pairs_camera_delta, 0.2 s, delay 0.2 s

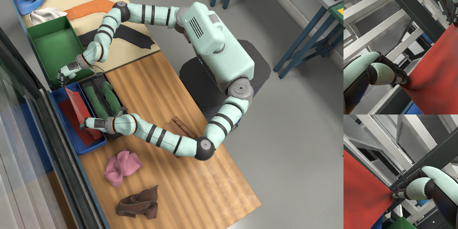R -458 -132 1107, -54 56 62, -69 13 -72, 0, tips 15 38 105, 19 44 106, 5 36 104. L -347 49 1048, -68 26 69, 73 22 64, 0, tips 12 -40 104, 18 -39 104, 3 -41 107. Base. Camera 1938, 8 -40 -91

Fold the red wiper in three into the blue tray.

R: position x=-14 y=+11 z=+7 rotation rx=-0.1 ry=-0.1 rz=+0.0 thumb thumb_x=+1 thumb_y=+24 thumb_z=-11 index index_x=-4 index_y=-19 index_z=-9 middle middle_x=-1 middle_y=-5 middle_z=-3 | L: position x=-13 y=+11 z=+7 rotation rx=-0.1 ry=-0.1 rz=-0.1 thumb thumb_x=+4 thumb_y=-22 thumb_z=-10 index index_x=-3 index_y=+14 index_z=-7 middle middle_x=+1 middle_y=+11 middle_z=-6
